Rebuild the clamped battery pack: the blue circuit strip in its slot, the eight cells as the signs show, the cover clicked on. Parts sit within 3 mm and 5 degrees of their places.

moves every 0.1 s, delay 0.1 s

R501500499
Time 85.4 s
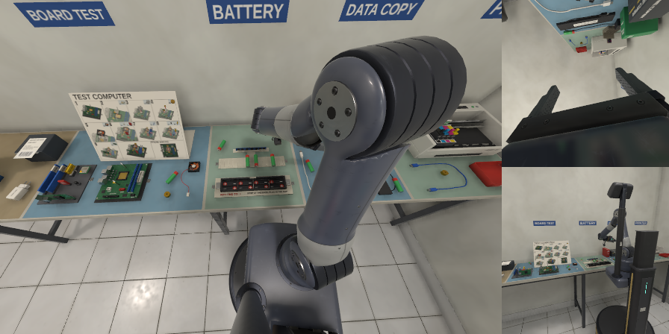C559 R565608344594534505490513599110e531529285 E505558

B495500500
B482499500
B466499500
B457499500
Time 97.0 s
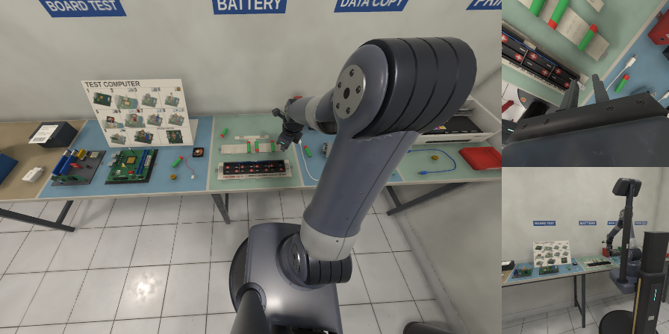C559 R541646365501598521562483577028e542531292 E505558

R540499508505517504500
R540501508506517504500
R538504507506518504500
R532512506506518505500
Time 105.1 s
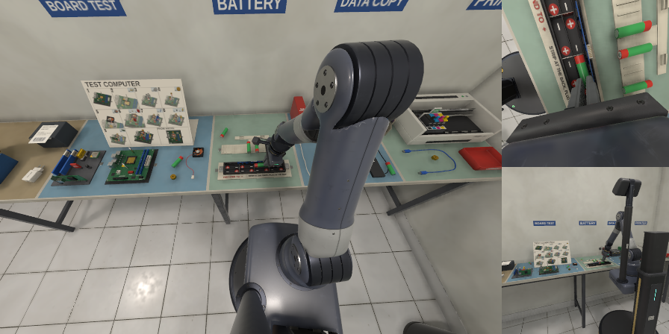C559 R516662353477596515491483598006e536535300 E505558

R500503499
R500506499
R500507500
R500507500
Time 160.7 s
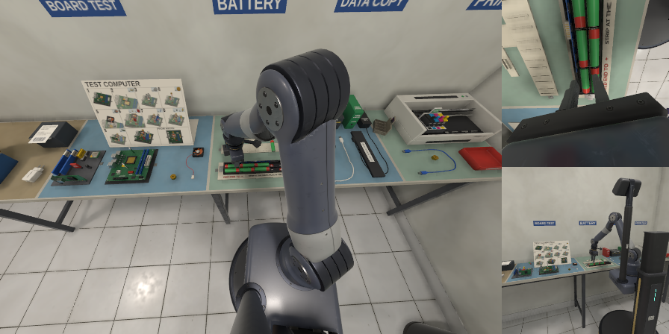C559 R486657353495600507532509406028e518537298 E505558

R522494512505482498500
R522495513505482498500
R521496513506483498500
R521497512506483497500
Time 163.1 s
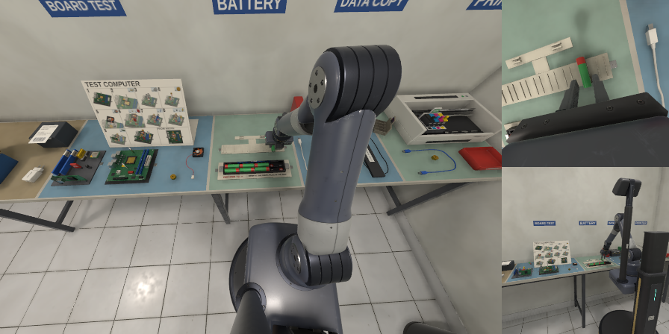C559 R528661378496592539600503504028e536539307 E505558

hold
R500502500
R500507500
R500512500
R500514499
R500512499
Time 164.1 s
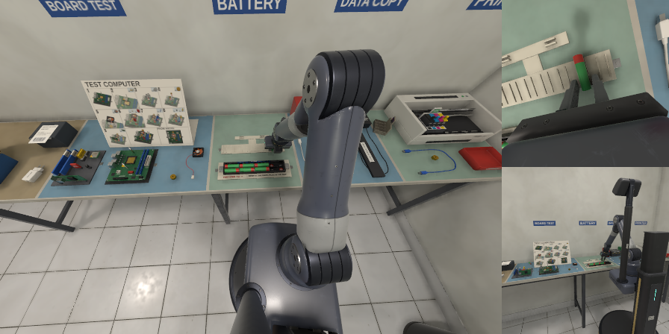C559 R528668378496592539600503504019e535543312 E505558

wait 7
R500499499
hold
hold
hold
R500491499
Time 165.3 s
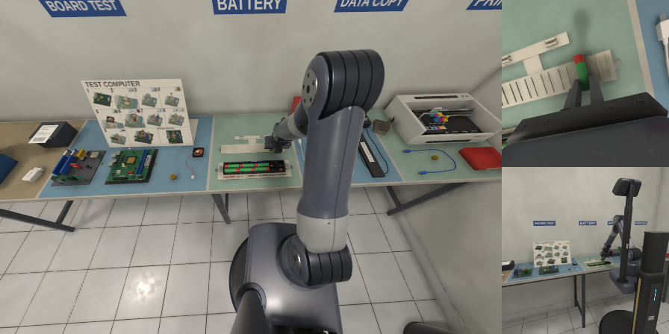C559 R528668378496592539600503504017e535543312 E505558

R501482499500499499500
R501481496499494498500
R502485494498489498500
R503490491497485497500
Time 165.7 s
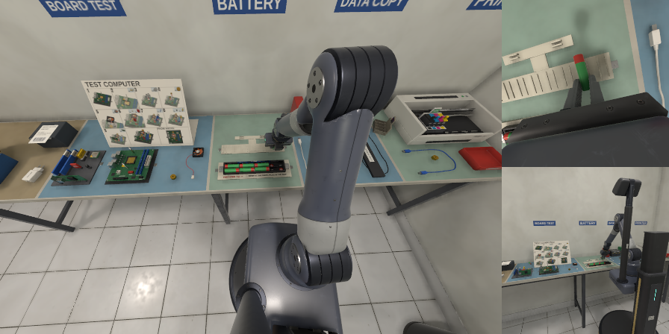C559 R528661377495592538599500513017e536539307 E505558

R504493490498482496500
R504495489498481496500
R504495490498481497500
R503495490498481497500
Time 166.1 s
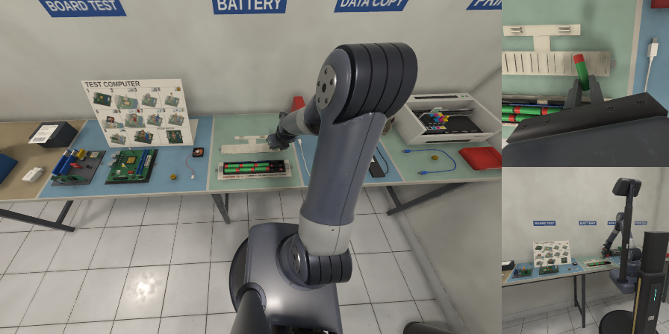C559 R530659373490594533592496539017e538537303 E505558

R503496489498481497500
R504496489498481498500
R504497489499481498500
R503498490499481498500
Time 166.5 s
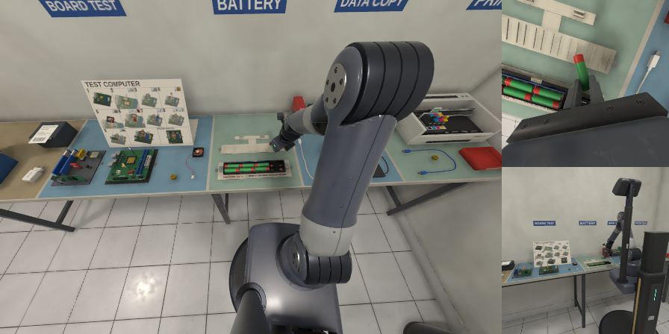C559 R531657368485595527577494564017e540536301 E505558

R503498489499481498500
R504499490500481499500
R504500489500481499500
R504501489500481499500
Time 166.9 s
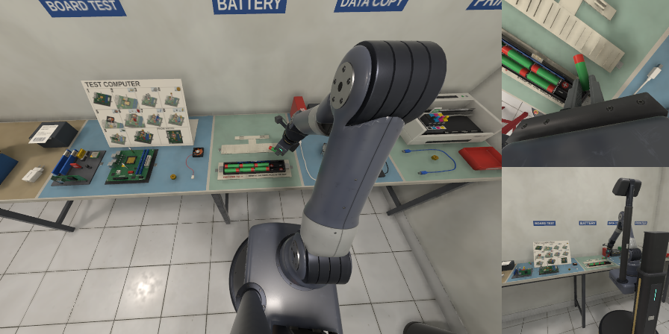C559 R532657364480596521555493583017e542535300 E505558

R504501489500480500500
R503502489501480500500
R503503490501481500500
R503504489501481500500
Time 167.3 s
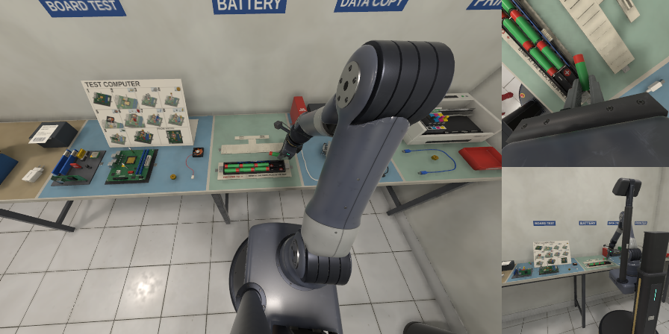C559 R533658360475596516529492595017e544535301 E505558

R504504489501481501500
R504503489501482501500
R503503490502483501500
R502502493501487501500
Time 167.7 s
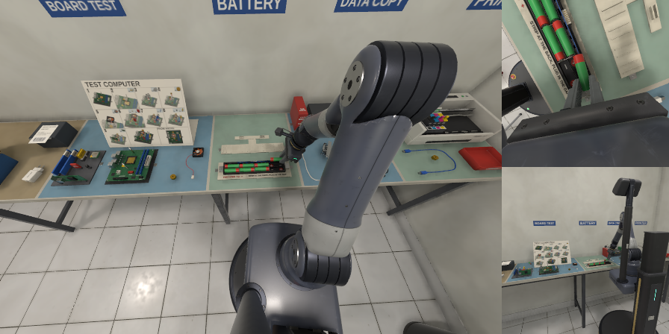C559 R534660355471595510502490599017e546536301 E505558

R502501496501492501500
R501500498501496500500
hold
hold
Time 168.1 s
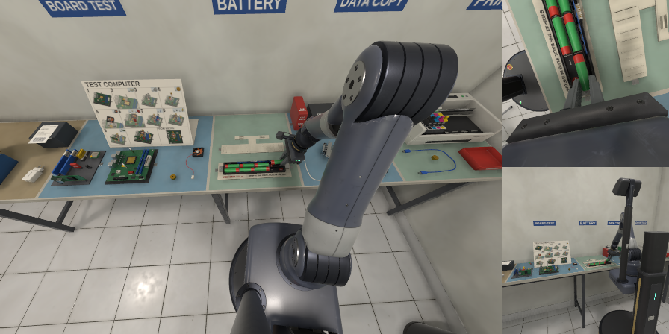C559 R535660354470595509494489599017e547536302 E505558

R499503500500500499500
R498507500500500497500
R498509500
R499508500
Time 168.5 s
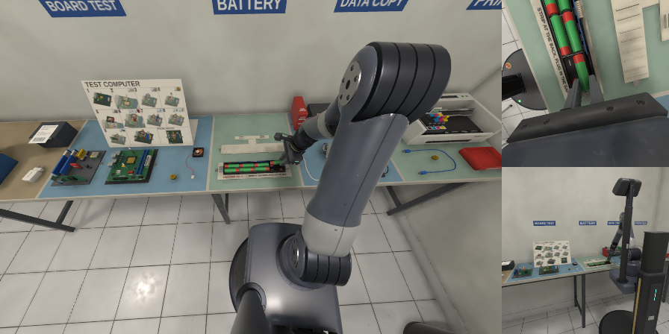C559 R534663354472596509494489599017e546537304 E505558

R499506499
R499504499
R499502499
R498501499500500500510
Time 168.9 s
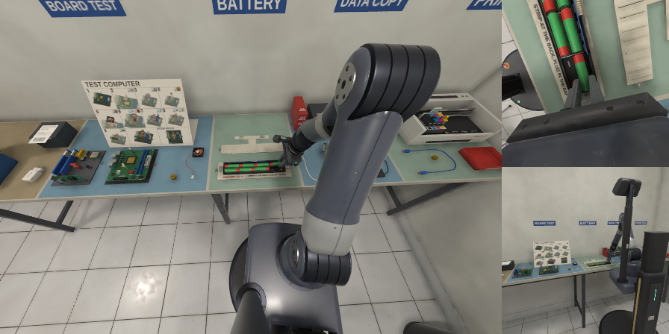C559 R534665354472596509494489599017e546538305 E505558

R499500499500500500507
hold
hold
R500499500
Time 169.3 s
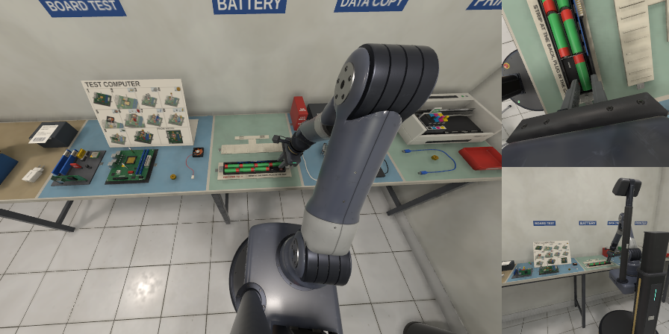C559 R533665355472596509494489599024e545538305 E505558

hold
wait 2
R500494499494500500500
R500488499489500500484
R501491500492500499500
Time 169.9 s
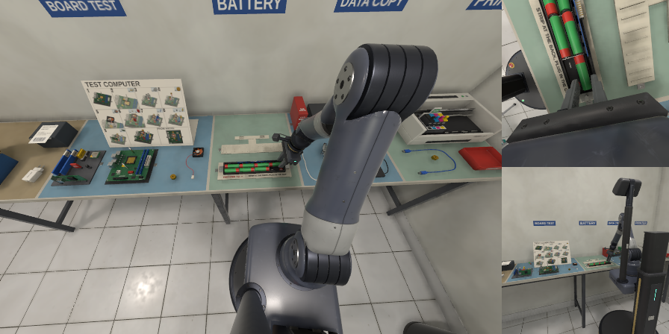C559 R533663354472596501494497600021e545538306 E505558

hold
R500499499
R500500499
R500503499
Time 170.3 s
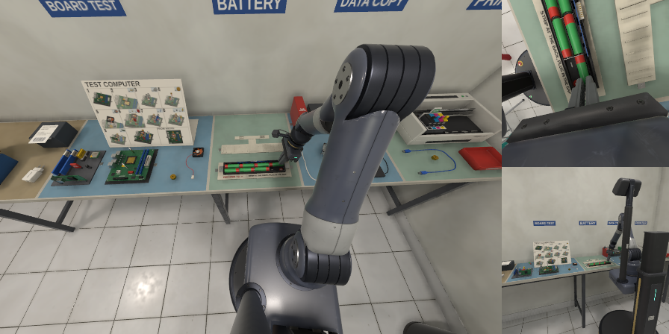C559 R533662354473596499494500600006e545538306 E505558

R500506499
R500507499
R500507499
R500505499
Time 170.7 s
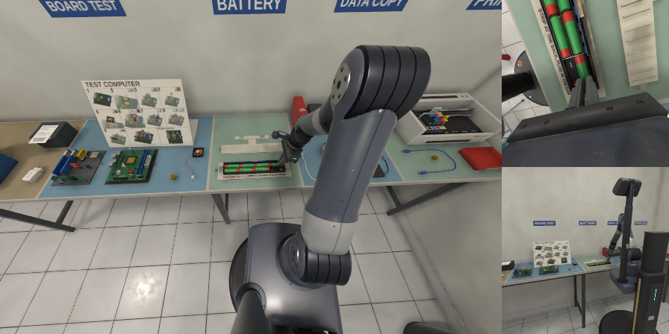C559 R533664355473596499494500600006e545539307 E505558

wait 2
E509500
E532500
E564500
E591500
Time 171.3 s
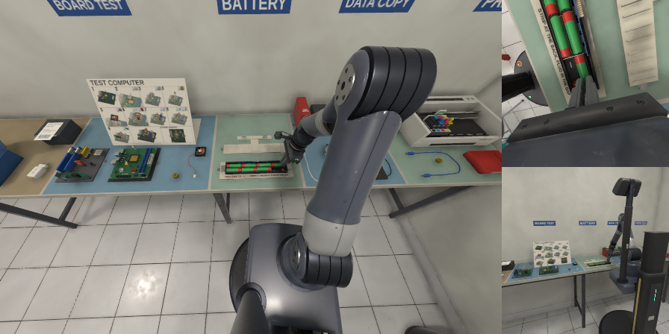C559 R542664352473596501501500600006e550539304 E509558

E601500
E589500
E559500
hold
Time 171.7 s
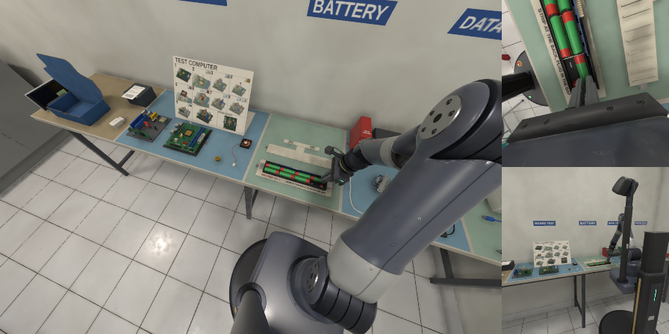C559 R585664326475596511540500592006e574539279 E532558

hold
hold
hold
hold
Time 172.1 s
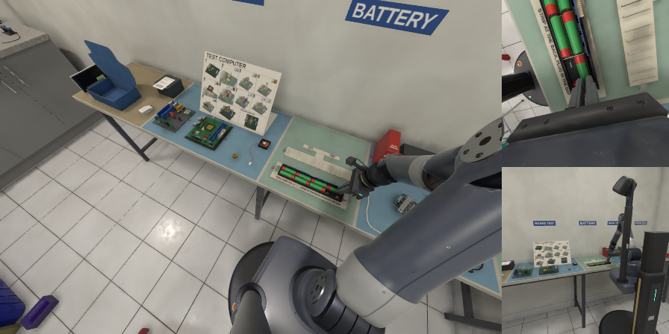C559 R591664320476596513546500589006e577539274 E536558

hold
R500498499
R500491499500500500522
R501481500502501498500
R501476501503502494500
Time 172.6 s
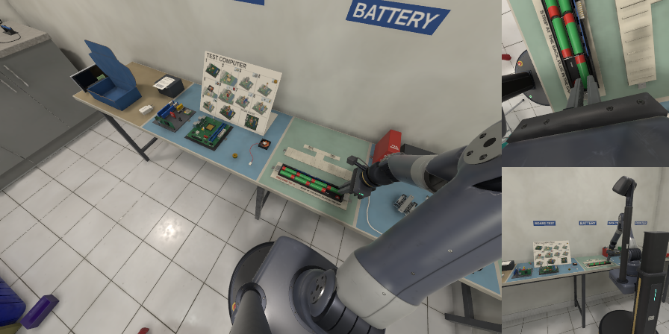C559 R591660320477596514547498588019e575537270 E536558

R502478501505503490500
R504482502506504486500
R505484501507504485500
R504483501507505485500
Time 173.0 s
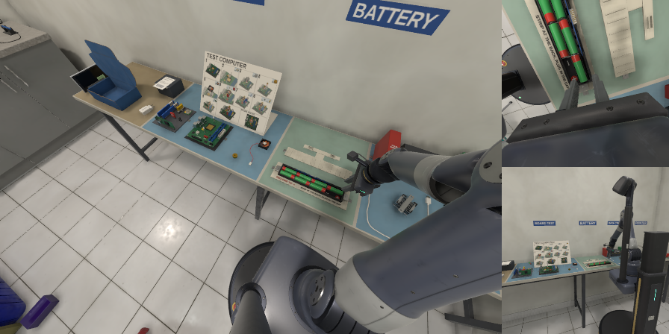C559 R593652321496597522549482585028e566531262 E536558

R504483501508505485500
R504484502508504486500
R502490501505502491500
hold
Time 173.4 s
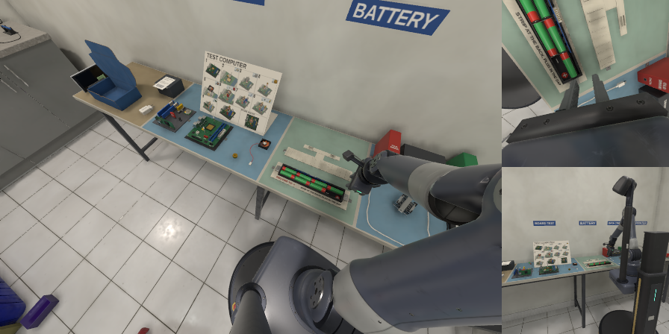C559 R594646322516593532549465580028e560528254 E536558

hold
hold
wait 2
B500501500
B500504500
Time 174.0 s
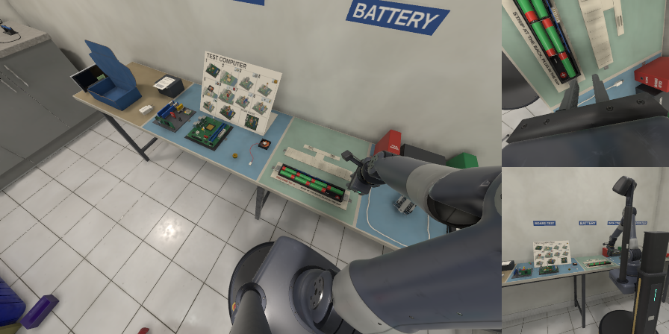C559 R594646322516593532549464580028e559528254 E536558

B499509500
B498515500
B497520500
B497524500
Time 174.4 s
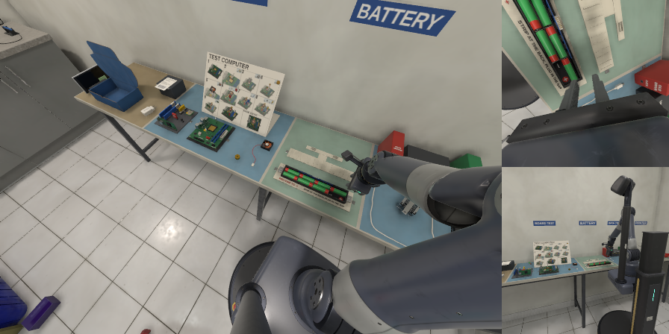C559 R594646322516593532549464580028e559528255 E536558

B497529500
B496534500
B495538500
B494542500
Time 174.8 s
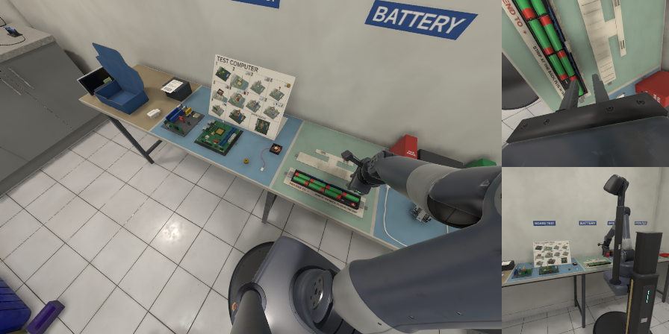C559 R594646322516593532549464580028e559528254 E536558

B494546500
B494550500
B493554500
B493556500
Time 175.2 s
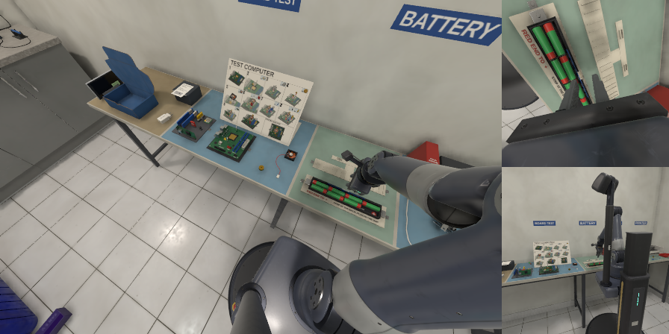C559 R594646322516593532549464580028e559528254 E536558

B493559500
B492563501
B491567501
B491568500
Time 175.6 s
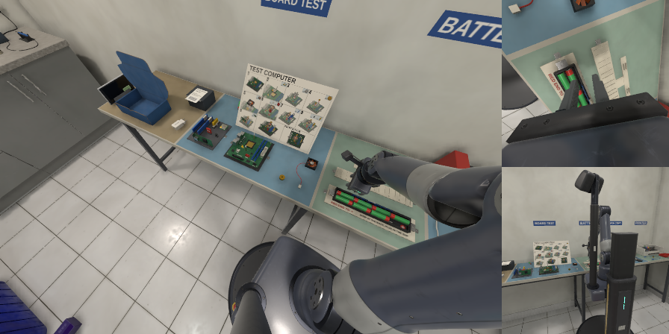C559 R594646322516593532549464580028e559528254 E536558

B491570500
B491571500
B491573500
B491574500
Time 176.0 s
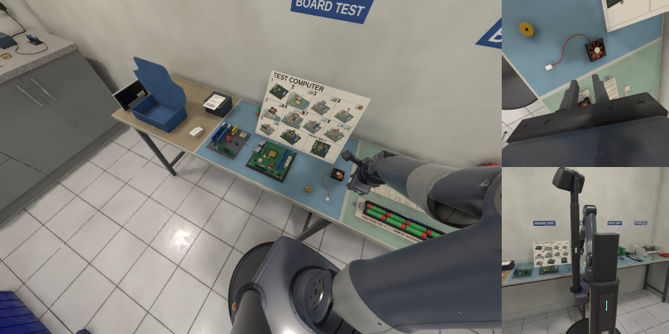C559 R594646322516593532549464580028e559528255 E536558

B491573500
B491574500
B490575500
B490575500
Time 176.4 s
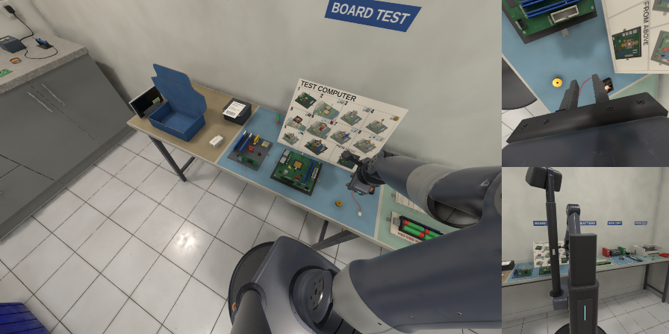C559 R594646322516593532549464580028e559528254 E536558

B491573500
B491571501
B491571501
B491570500
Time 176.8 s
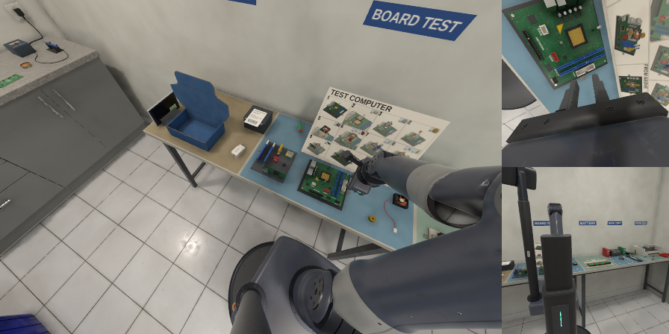C559 R594646322516593532549464580028e560528254 E536558

B492567500
B492565500
B492563500
B492559500
